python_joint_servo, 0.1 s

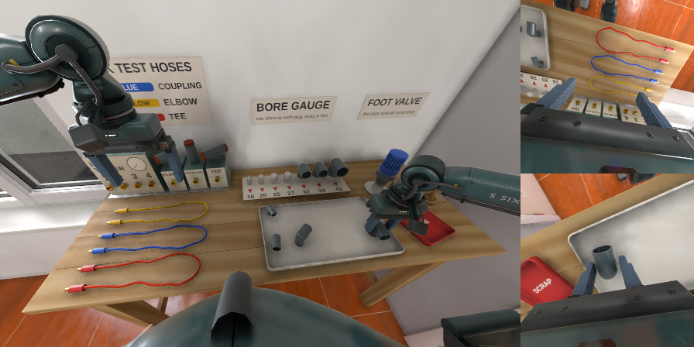R joints 93 83 -109 120 -98 76 -135, 349 -375 35, 0 0 -100, 13 99 0, 42. L joints 110 49 -88 113 -71 100 -114, 391 187 247, 0 0 -100, 0 100 0, 110. Torso joints 345. Base. Camera 113 -9 481, 75 -8 -66, -11 -99 0
right.servo_j([1.631, 1.455, -1.903, 2.092, -1.707, 1.330, -2.359])
right.gripper.move(0.042)
left.servo_j([1.921, 0.851, -1.538, 1.974, -1.239, 1.747, -1.984])
left.gripper.move(0.110)
torso.move(0.345)
base.move(0.000, 0.000, 0.000)

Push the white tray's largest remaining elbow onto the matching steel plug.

right.gripper.move(0.017)
